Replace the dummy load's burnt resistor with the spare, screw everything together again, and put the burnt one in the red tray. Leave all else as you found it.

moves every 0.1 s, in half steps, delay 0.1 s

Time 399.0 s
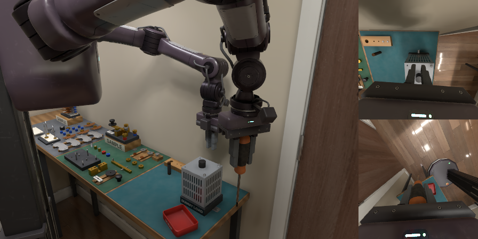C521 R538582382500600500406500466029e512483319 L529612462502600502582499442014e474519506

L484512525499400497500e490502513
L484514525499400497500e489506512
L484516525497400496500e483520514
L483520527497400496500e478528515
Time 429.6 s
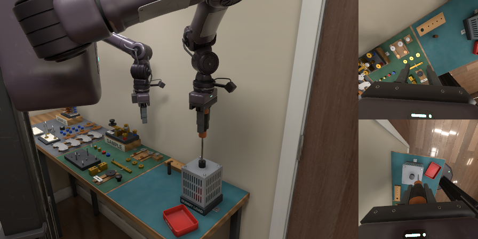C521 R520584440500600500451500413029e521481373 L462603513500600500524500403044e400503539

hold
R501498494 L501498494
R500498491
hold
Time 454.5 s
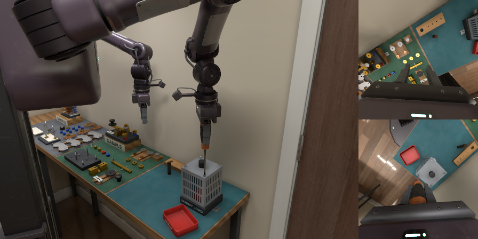C521 R521592434500600500509500600029e522483370 L462603512500600500524500403044e401503539

R497502496500570500500
R497502496500558500500
R497502496500552500500
R497502496500552500500
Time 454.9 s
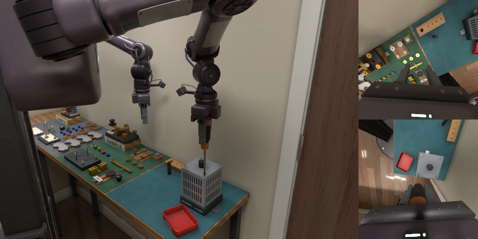C521 R521592434500600500556500583029e523486369 L462603512500600500524500403044e401503539

R499502497502552501500
R499502497501552503500
R499502497499552502500e503512499
R497502496500550500500
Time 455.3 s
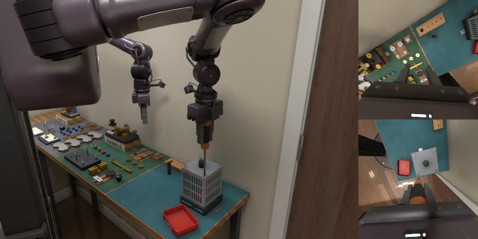C521 R521592434500600500583500556029e524489368 L462603512500600500524500403044e401503539

R497502496500538500500
R497502496500526500500
R497502496500522500500
R497502496502520501500
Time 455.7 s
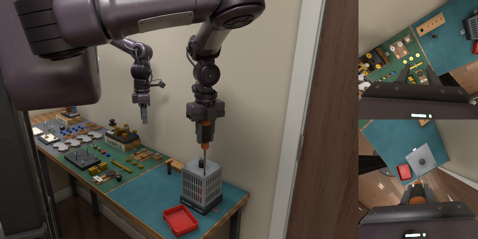C521 R521592434501600500594499534029e524491367 L462603512500600500524500403044e401503539

R499502497501520503500
R499502497499520502500
R497502498500520500500
R497502496500520500500
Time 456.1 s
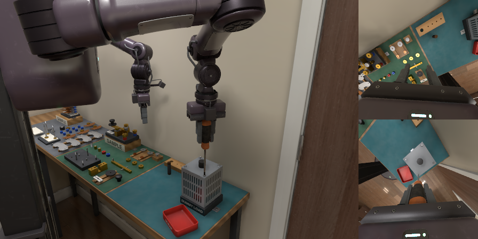C521 R522592434500600500598500521029e525492367 L462603512500600500524500403044e401503539

R497502496500520500500
R499498497500498500500
hold
hold
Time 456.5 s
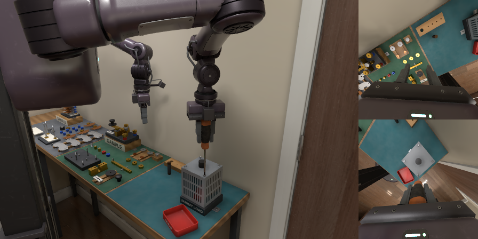C521 R521592435500600500598500518029e525493367 L462603512500600500524500403044e401503539

hold
hold
R497502496500510500500
R496504495500522500500
R496504495500526500500
